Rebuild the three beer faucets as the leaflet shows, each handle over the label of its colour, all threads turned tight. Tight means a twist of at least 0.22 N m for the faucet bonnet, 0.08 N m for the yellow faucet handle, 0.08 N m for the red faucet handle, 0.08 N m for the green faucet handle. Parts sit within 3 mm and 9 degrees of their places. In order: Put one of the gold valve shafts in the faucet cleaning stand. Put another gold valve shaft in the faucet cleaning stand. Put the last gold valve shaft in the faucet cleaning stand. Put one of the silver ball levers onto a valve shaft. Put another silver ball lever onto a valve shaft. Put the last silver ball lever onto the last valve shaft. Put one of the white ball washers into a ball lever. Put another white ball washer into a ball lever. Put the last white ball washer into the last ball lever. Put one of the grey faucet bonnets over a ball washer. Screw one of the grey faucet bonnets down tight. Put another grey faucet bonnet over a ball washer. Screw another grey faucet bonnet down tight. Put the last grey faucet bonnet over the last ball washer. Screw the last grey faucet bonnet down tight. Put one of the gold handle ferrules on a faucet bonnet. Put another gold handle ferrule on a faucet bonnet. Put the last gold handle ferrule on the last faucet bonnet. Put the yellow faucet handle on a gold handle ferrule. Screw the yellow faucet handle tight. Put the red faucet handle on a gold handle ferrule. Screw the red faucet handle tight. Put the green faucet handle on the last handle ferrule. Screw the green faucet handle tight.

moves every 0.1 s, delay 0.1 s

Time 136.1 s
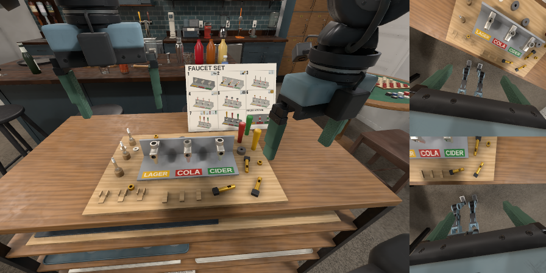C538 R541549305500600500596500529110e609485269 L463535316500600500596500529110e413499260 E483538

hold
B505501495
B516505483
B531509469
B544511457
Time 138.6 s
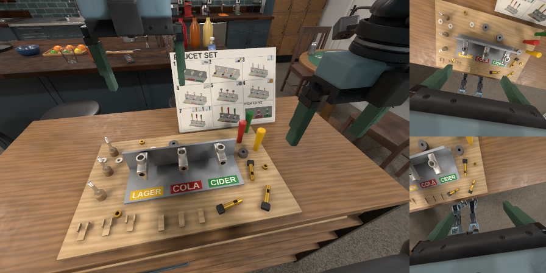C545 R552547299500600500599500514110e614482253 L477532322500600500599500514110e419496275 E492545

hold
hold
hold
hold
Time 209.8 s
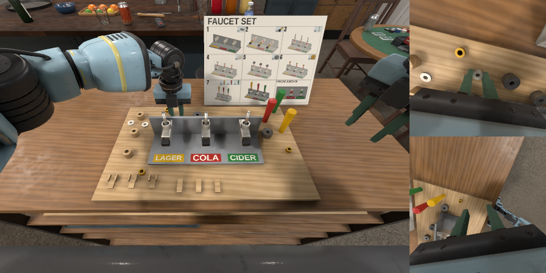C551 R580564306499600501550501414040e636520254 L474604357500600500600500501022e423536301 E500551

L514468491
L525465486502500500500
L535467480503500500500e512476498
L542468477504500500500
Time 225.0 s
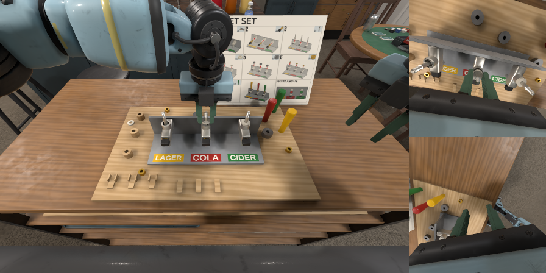C551 R580563306499600501550501414040e636519254 L500578328500600500600500501020e429519298 E500551

hold
hold
L500500500500500500517
hold
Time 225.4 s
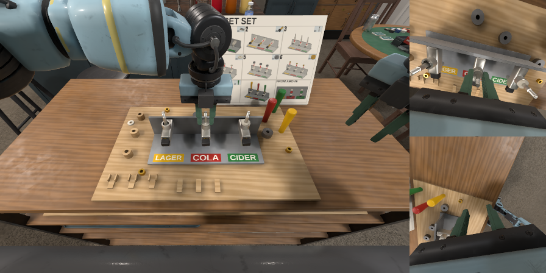C551 R580563306499600501550501414040e636519254 L500579328500600500600500501020e429519299 E500551

hold
hold
hold
L500493500
L500483500
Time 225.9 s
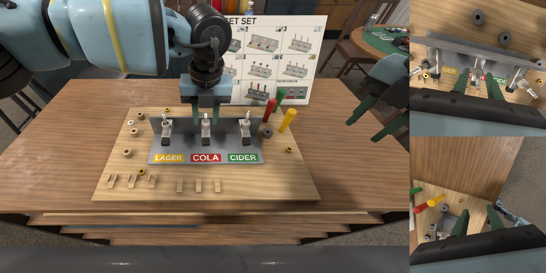C551 R580563306499600501550501414040e636519254 L500579328500600500600500501037e429519298 E500551

L499473500
L497466501500500500503e500482494
L491473503500501500500
L485486505500502500500
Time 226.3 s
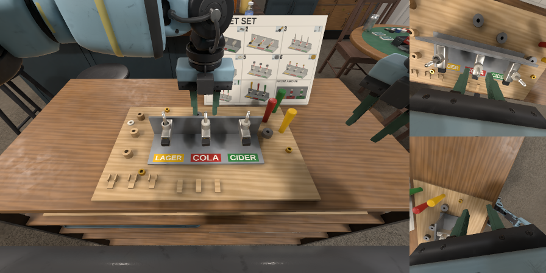C551 R580563306499600501550501414040e636519254 L499568328500600500600500501038e429514297 E500551

L478498508500503500500
L474505510500503500500
L465511512499504500500
L454516515499505500500
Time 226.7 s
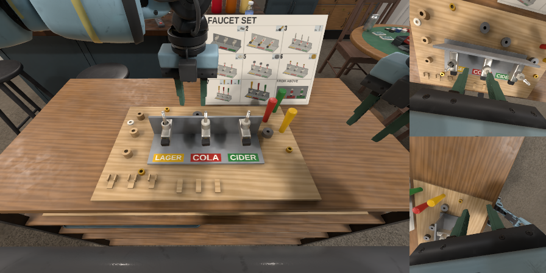C551 R580563306499600501550501414040e636519254 L490565331500600501600500497040e422513295 E500551

L447520518500505500500e462513493
L446521519500506500500e465511491
L448521518500506501500
L448522518500506501500
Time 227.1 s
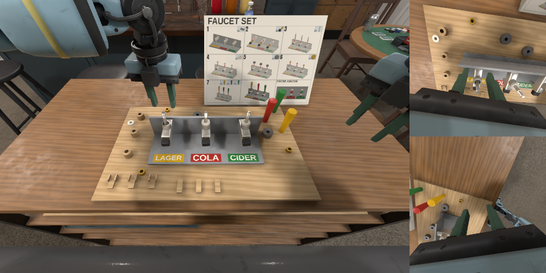C551 R580563306499600501550501414040e636519254 L469573339501600500599499489040e406519293 E500551

L449522518501506500500
L449525518500505500500
L453525516500505500500
L460525513500504500500e486513494
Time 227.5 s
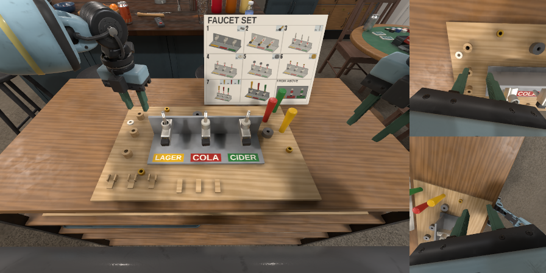C551 R580563306499600501550501414040e636519254 L449582345501600500598499481040e394526288 E500551

L474522509500503500500e492509496
L488517505
L496511501
hold
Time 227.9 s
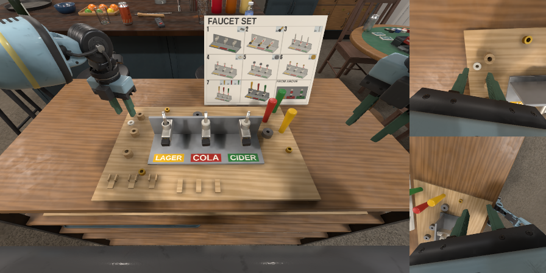C551 R580563306499600501550501414040e636519254 L434593351501600500597499475040e390532287 E500551

hold
hold
hold
L501510501500500501500
L501520501
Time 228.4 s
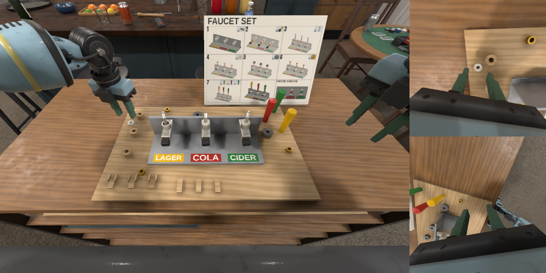C551 R580563306499600501550501414040e636519254 L433594351501600500597499475040e390532287 E500551

L501523500
L500519501501500500500
L500511500
L500503500
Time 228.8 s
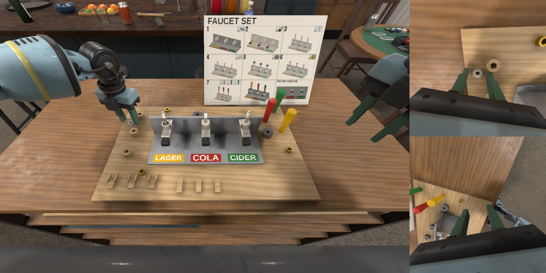C551 R580563306499600501550501414040e636519254 L433603351500600500597500476040e391536288 E500551

hold
hold
hold
L500500500500500500460
hold
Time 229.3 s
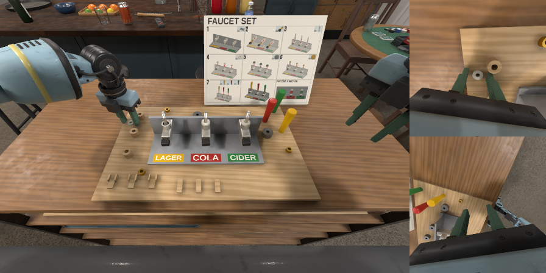C551 R580563306499600501550501414040e636519254 L433604351500600501597500476039e391536288 E500551

hold
hold
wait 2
L500495500
L501486500
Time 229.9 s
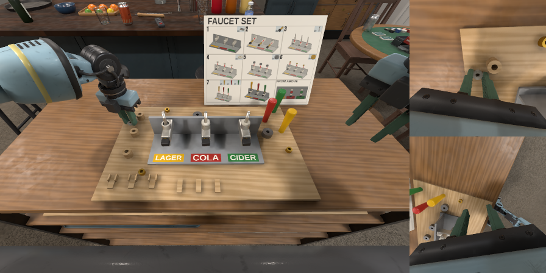C551 R580563306499600501550501414040e636519254 L433604351500600501597500476021e391536288 E500551

L504474498
L511464494501500499500
L520460487502500499500e499477496
L531461481504500499500
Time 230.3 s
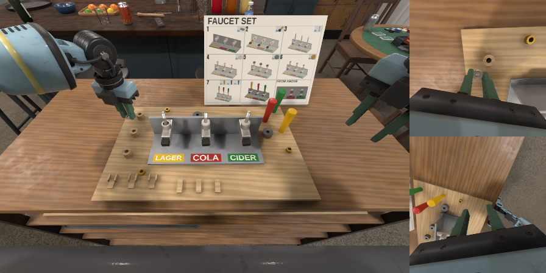C551 R580563306499600501550501414040e636519254 L435596350500600501597500475021e390532287 E500551

L537462478505500499500
L539463477504500499500
L539464477504500498500
L540463476504500498500
